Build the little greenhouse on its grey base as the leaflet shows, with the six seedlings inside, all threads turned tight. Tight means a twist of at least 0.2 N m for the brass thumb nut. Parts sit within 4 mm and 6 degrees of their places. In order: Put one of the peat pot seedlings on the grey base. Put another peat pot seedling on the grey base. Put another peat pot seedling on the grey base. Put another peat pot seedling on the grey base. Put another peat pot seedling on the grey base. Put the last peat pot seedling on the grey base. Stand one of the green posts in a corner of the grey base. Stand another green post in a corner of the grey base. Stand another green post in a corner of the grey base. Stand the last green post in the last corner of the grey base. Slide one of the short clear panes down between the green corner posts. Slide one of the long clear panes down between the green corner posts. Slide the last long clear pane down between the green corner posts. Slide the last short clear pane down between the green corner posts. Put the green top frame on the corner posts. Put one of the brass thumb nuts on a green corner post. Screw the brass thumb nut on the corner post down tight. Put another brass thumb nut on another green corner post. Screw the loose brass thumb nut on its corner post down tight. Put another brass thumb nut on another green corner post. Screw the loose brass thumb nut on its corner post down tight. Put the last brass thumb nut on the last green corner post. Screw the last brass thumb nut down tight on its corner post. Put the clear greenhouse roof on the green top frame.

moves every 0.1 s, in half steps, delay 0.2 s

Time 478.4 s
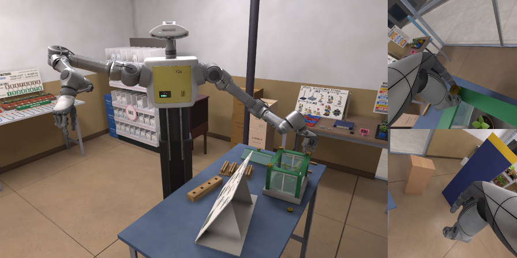C522 R367603512500600500488500401021t514524634i517577636m507547580r489543571e320535611 L659668575500600501404500473010t515469634i517433636m507453579r489456570e603625652

L500498504499592502500m500500497r500500497
L498498504497598501500m500500497r500500497e520428583
L498498504497600501500i504522492m500500497r500499497
L499498502497600501500m500500497r500499497
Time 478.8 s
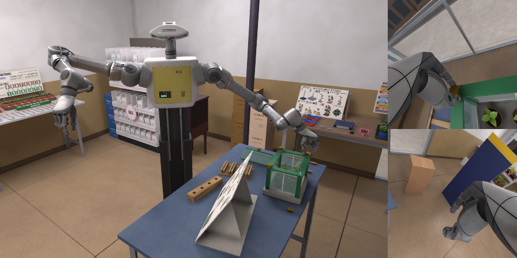C522 R366603512500600500488500401021t514524634i517577636m507547580r489543571e320536611 L659668575500600502408500540009t515468634i517434636m507453574r489456566e607613669

L499498502496598503500t502480494m500500497r500499497
L498498504498586504500t502480494m500500497r500499497
L498498504499570502500t502481494i502523491m500500497
L495498504499556502500t502482494i502524491m500499497r500499498
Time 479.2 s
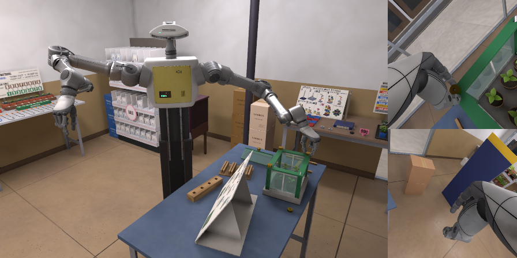C522 R367603512500600500488500401021t514524634i517577636m507547580r489543571e320536611 L659668575500600501450499587009t516467634i519433637m507453571r489455563e616590674

L497498505499550502500t502482494e519450465
L497498505501554503500t502483494r500499499e502520479
L495498504501566503500t502483494
L491498504501576503500t502483495
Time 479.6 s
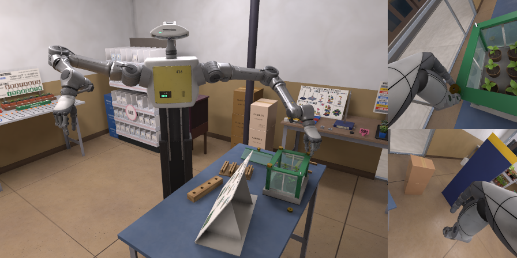C522 R367603512500600500488500401021t514524634i517577636m507547580r489543571e320536611 L660668575501600501490499600009t516466634i516432637m507452568r489454560e620580668

L488502505503584504500t501485495i504525491
L484502505503586504500t501487496
L483502507504586502500t500489496
L485500508504582502500t500491497
